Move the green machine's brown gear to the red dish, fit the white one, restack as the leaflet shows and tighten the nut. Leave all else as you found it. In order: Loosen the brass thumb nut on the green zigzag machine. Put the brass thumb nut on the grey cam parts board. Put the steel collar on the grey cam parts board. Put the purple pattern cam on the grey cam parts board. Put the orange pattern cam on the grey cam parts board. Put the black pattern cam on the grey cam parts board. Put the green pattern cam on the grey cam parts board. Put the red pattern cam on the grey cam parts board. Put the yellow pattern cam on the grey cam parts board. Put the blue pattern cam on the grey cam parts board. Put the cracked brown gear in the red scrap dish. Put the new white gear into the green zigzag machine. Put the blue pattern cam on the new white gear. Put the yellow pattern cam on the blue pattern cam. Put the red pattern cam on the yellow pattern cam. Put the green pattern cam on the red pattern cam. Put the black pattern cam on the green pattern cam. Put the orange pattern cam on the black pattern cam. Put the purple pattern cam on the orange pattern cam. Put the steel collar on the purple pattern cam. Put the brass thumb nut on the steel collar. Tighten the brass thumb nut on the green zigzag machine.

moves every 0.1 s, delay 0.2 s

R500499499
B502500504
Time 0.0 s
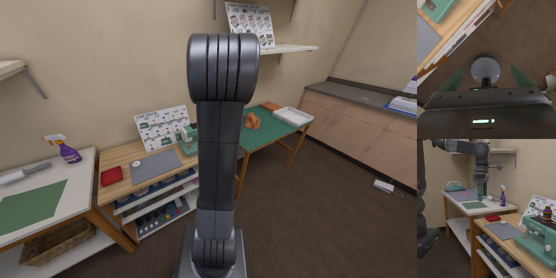C538 R529602395500600500600500494110e508516309

B507499514
B514497527
R500501501 B521496541
B527496553
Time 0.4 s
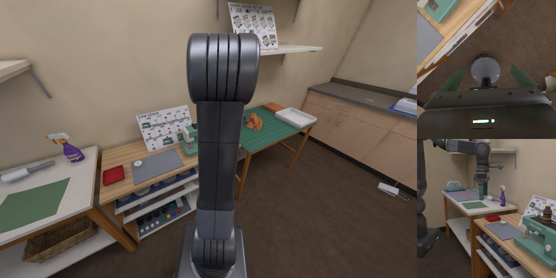C538 R529602395500600500600500494110e509516309

B532496562
B536495568
B538495573
B539495575
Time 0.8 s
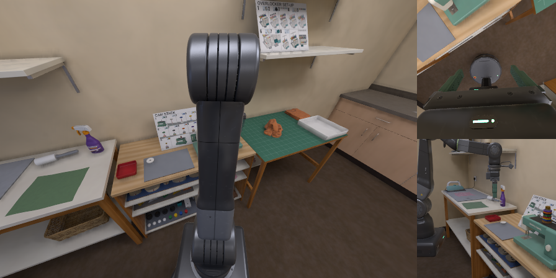C538 R529602395500600500600500494110e508516309

B538495574
B536495570
B532496563
B528496554
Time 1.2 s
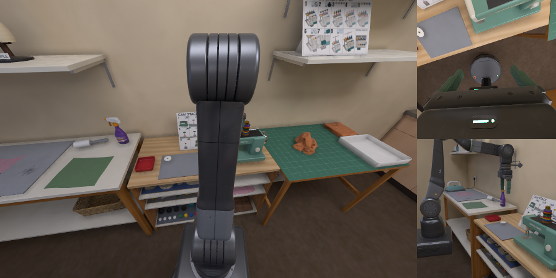C538 R529602394500600500600500494110e508516308

B522497543
B515498530
B508499516
hold
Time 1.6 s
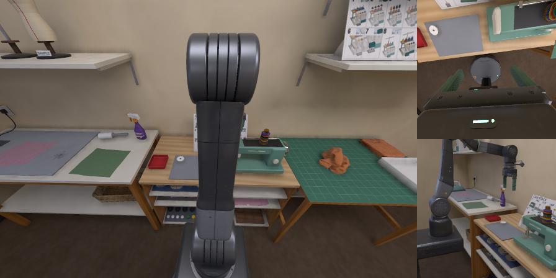C538 R528602394500600500600500494110e509516307

hold
hold
hold
R508501502500502500460
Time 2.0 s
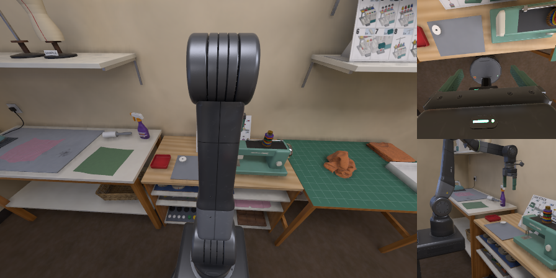C538 R529602394500600500600500494110e508516309

R517502505500505500460
R530503509500508500460
R540505513500511500500
R546506515500512500460
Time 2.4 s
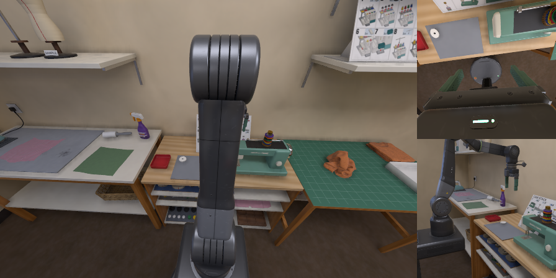C538 R536603397500600500599500487095e511517313

R547506516500513500471
R547506515500513499500
R547506515500512499500
R545506514500512499500
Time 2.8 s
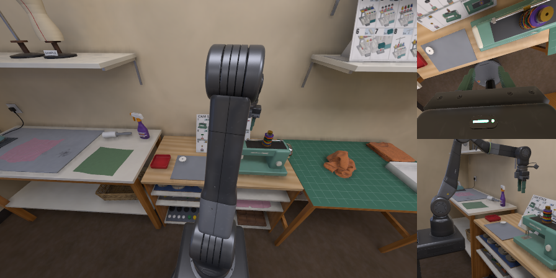C538 R553605403499600499596501471045e516520321

R544506514501512499500
R542506514501512500500
R542506513500512500500
R540506513500511499500
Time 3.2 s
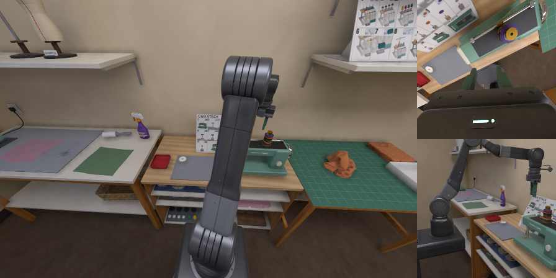C538 R573608410500600500589500454044e525526332

R537506512500510499500
R529505509500508500500
R520503506501506500500
R509501502501503499500
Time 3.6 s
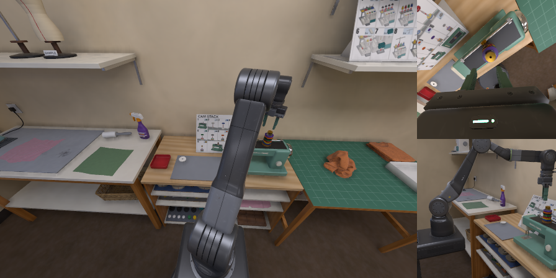C538 R590611416499600499580500441044e535534342

hold
R498499499
hold
hold
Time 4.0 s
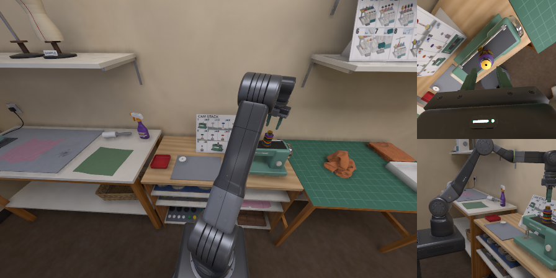C538 R594612417500600500578500437044e538537344

R499499499
R498498499
hold
R498498498
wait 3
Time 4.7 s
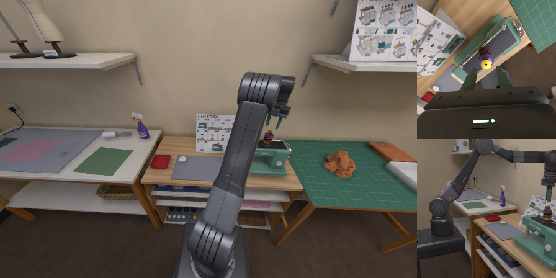C538 R593612417500600500578500438044e538537344

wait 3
R499502500500507500500
R499505501500513500500
R499508501500511500500
R499512500500506500500
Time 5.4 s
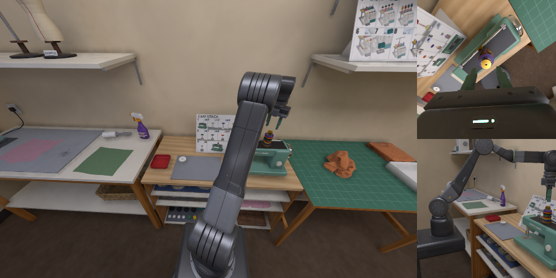C538 R593612417500600500576500434044e538537344

R500517500500503500500
R500520499
R499516499
R498509499
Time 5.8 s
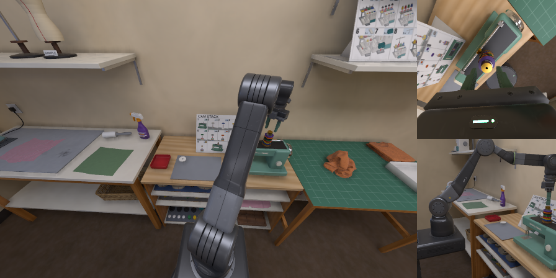C538 R593618417500600500568500426044e539538346

hold
R499500499
R499499499500500500460
R499499499500500500460
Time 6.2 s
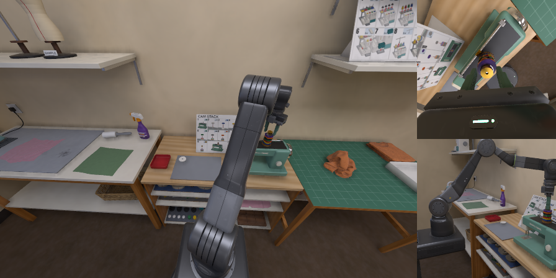C538 R593623418500600500567500426044e539539347

R499499499500500500460
hold
R499499498500500500464
hold
hold
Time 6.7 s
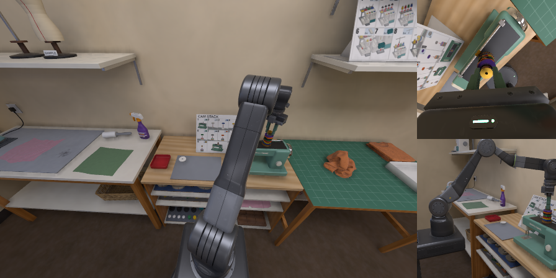C538 R594623417500600499567500426027e539539347

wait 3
R498499499501488500500
R498499499501473500500
R498499499500460500500
R498499499500450500500
R499498499500446500500
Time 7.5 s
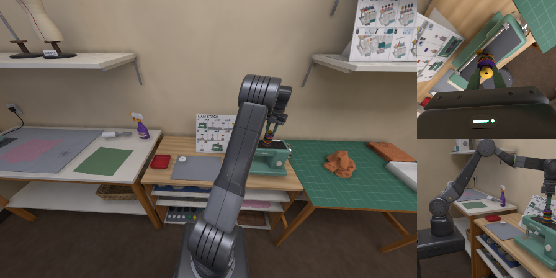C538 R594623417500600500580500440027e539539347

R499498499500445500500
R499498499500445500500
R499498499500445500500
R499498499500445500500
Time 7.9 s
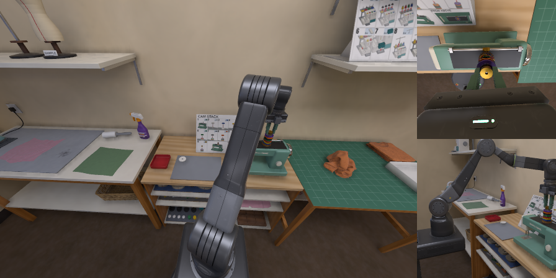C538 R594623417500600500597500523027e539539346

R499498499500445500500
R499498499500445500500
R499497499500446500500
R499497499500446500500
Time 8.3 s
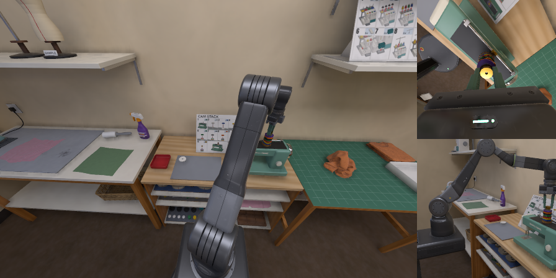C538 R593623417500600500559500581027e539539346

R499497499500445500500
R499497499499445500500
R499497499500447500500
R499497500500455500500
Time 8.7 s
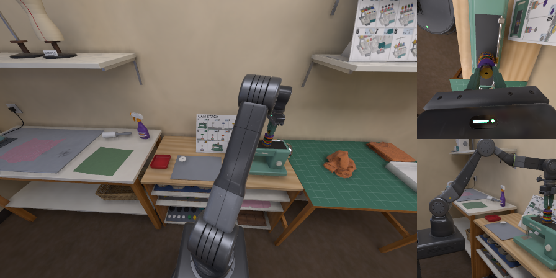C538 R593623417500600500471500596027e539539346

R499497500500466500500
R499497500500482500500
R499497500500494500500
hold
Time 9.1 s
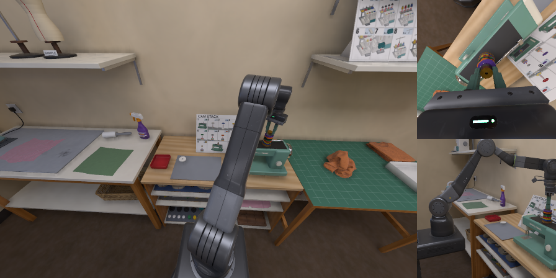C538 R593623417500600499423500563027e539539347

hold
R499497500501500500510
hold
hold
hold
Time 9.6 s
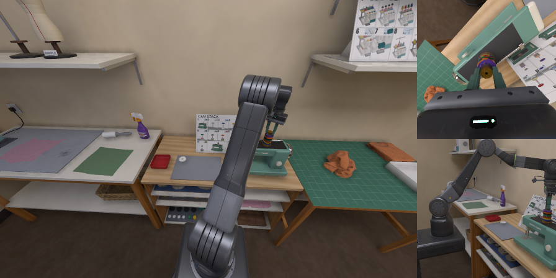C538 R593623417500600499421500561027e539539347

R499499499500503500500
R499500498500513500500
R499500498500526500500
R499499499500539499500
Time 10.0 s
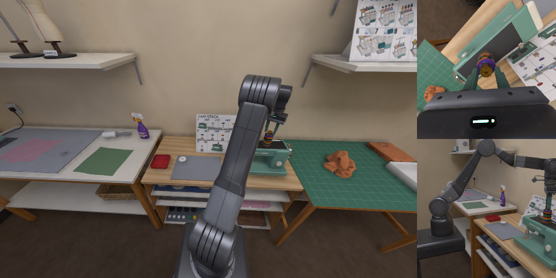C538 R594622418500600500423500564037e539539347

R498499499500549499500
R498499499500554500500
R499499499500555500500
R499499499500554500500
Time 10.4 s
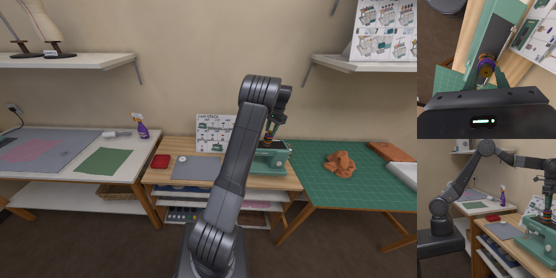C538 R593622417500600500465500594037e539539346

R499500499500554500500
R499499499500555500500
R499499499500555500500
R499499499500554500500
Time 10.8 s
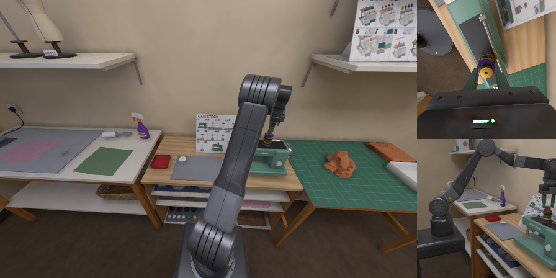C538 R593622417500600500544500590037e539539347

R499499499500554500500
R499499499500555500500
R499499499500555499500
R499500499499554500500
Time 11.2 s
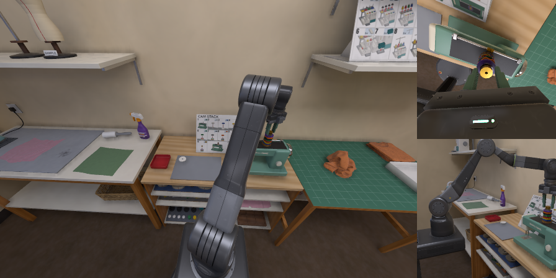C538 R594622417500600500598500519037e539539346

R498499499500554500500
R499499499500555500500
R499499499500555500500
R499500499500555500500
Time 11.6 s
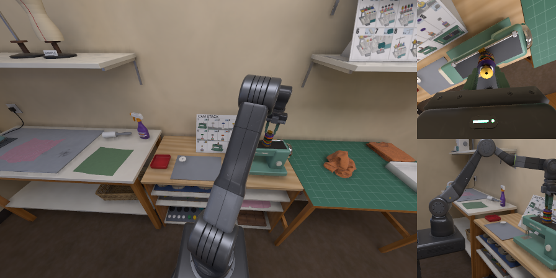C538 R594623417500600500587500451037e539539347

R499499499500554499500
R498499499500554499500
R498499499500555500500
R499499499500555500500
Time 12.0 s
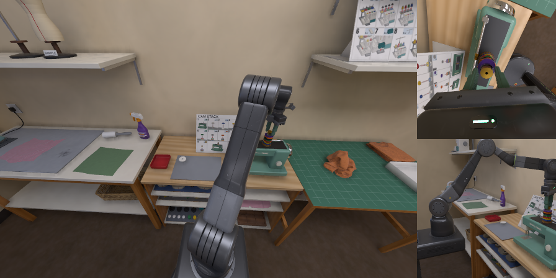C538 R594622417500600500514499401037e539539347

R500499499500554500500
R499499499501554500500
R499499499500555499500
R499499499500555499500
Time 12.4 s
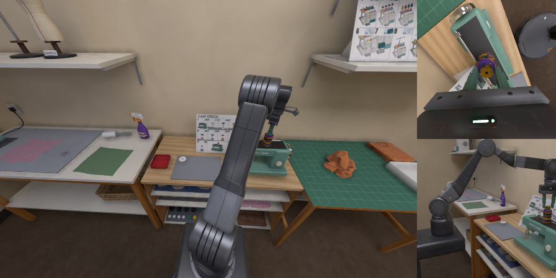C538 R594623417500600499437499422037e539539347

R499500499500553500500
R499499499500544500500
R499499499500533500500
R498499499500518499500
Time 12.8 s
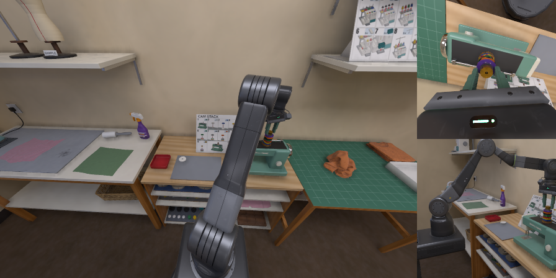C538 R594623417500600500402500482037e539539347

hold
R499499499500501500500
R499499499500500500463
hold
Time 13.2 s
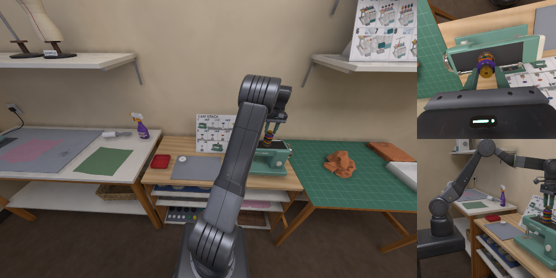C538 R593623417500600499401500513037e539539347

hold
R499499499
hold
hold
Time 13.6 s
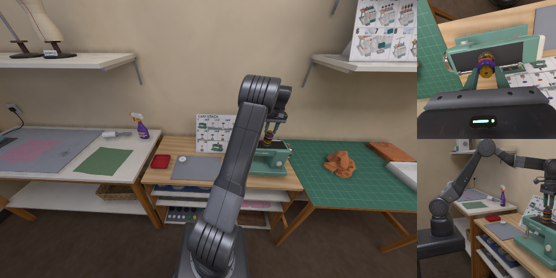C538 R593623417500600499401500513028e539539347

hold
hold
R499499499501488500500
R499499499501473500500
R499499499500460500500
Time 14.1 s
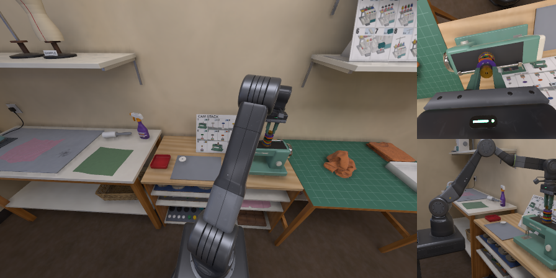C538 R594623417500600500400500506027e539539347

R499499499500451500500
R499499499500447500500
R499499499500445501500
R499499499500445501500
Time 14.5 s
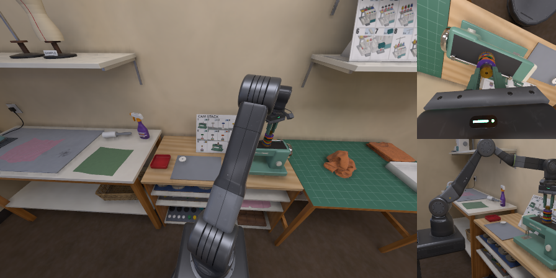C538 R594623417500600500419500442027e539539347

R499498499500445500500
R499498499500446500500
R499498499500446500500
R499498499500445500500
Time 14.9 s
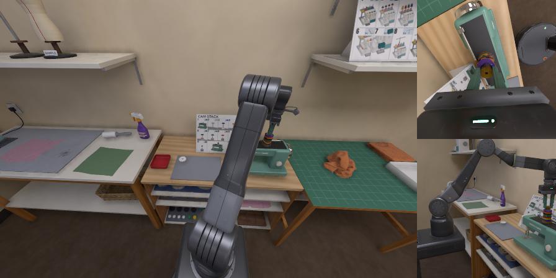C538 R593623417500600500487500401027e539539346

R499498499500445500500
R499498499500445500500
R499498500500445500500
R499498500500446500500
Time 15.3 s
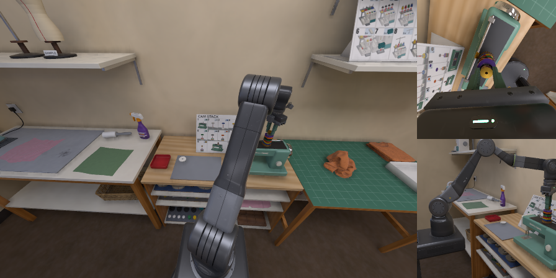C538 R593623417500600500563500423027e539539346

R499498500500446500500
R499498500500445500500
R499498500500445500500
R499498500500445500500
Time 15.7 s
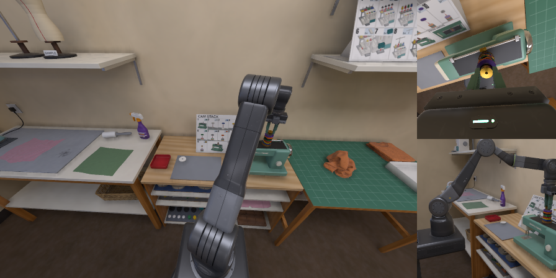C538 R594623417500600500600500493027e539539347

R499498500500445500500
R499497500500446500500
R499497500500446500500
R498497500500445500500
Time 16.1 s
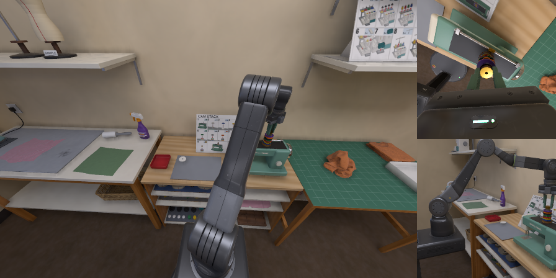C538 R594623417500600500580500560027e539539347

R498497500500445500500
R498497500500445500500
R498497499500445500500
R498497499500446500500
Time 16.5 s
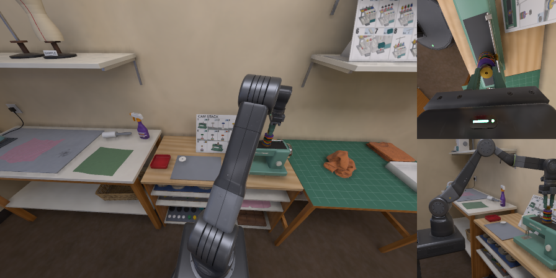C538 R593622417500600500501500600027e539539346

R498497499500447500500
R498497499500455500500
R498497499500467500500
R498497499500482500500
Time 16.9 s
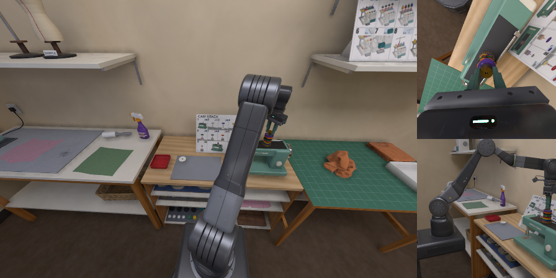C538 R593622417500600500437500578027e539539346

hold
R499497499500499500500
hold
hold
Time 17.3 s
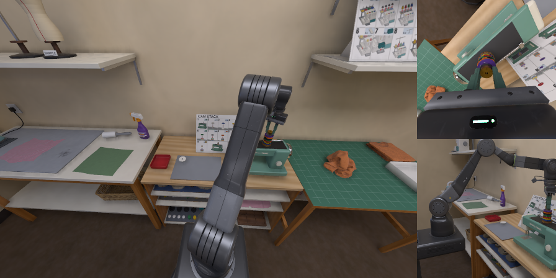C538 R593622417500600500421500562027e539539346

R498497499500500500510
hold
hold
hold
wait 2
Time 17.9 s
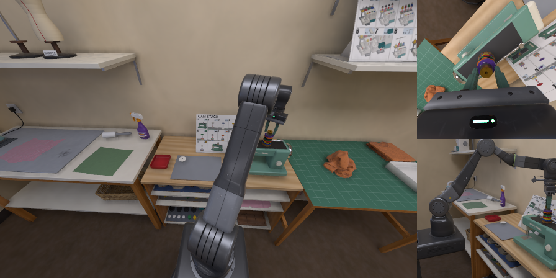C538 R593622417500600500421500561037e539539346

R500500499500503500500
R499499499500513500500
R499499499500525500500
R499499499500539500500
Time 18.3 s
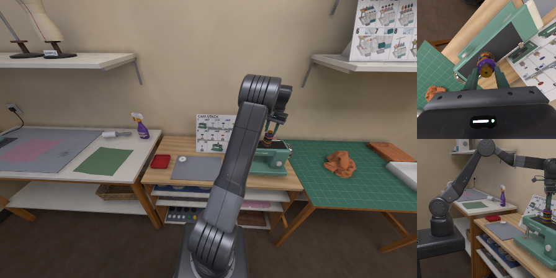C538 R594622417500600500424500565037e539539346

R499500499500549500500
R499499499500553500500
R499499499500554500500
R499499499500554500500
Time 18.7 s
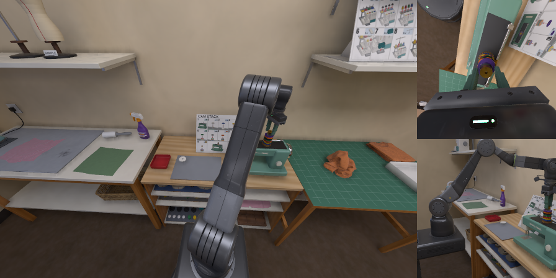C538 R594622417500600500484500599037e539539346

R499499499500554500500
R499499499500554500500
R499499499499555500500
R498499499499555500500
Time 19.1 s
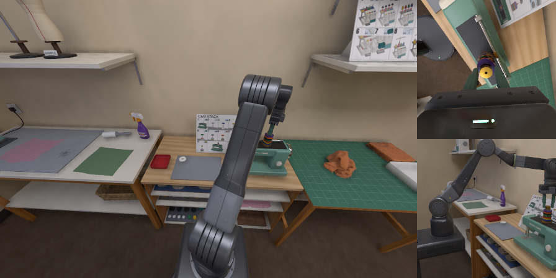C538 R594622418500600500561500579037e539539346

R498500499500554499500
R499499499500554499500
R499499499500554500500
R499499499500554500500
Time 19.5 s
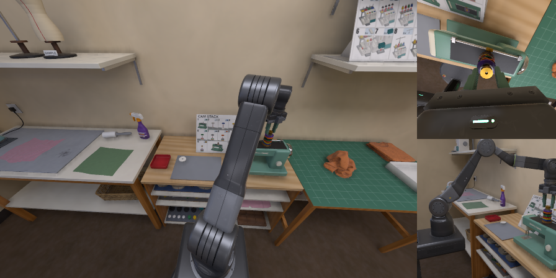C538 R593622418500600500599500510037e539539347

R499499499500554500500
R499499499500554500500
R499500499500554500500
R499500499500554499500
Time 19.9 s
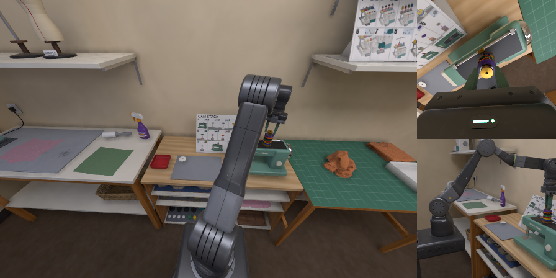C538 R594622418500600500576500435037e539539347

R499499499500554499500
R498499499500555500500
R499499499501555500500
R499499499500554500500
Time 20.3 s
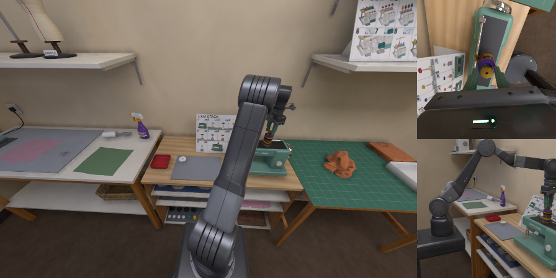C538 R593622418500600499505499400037e539539347

R499499498500554500500
R499499499500554499500
R499499499500554499500
R498499499500554500500
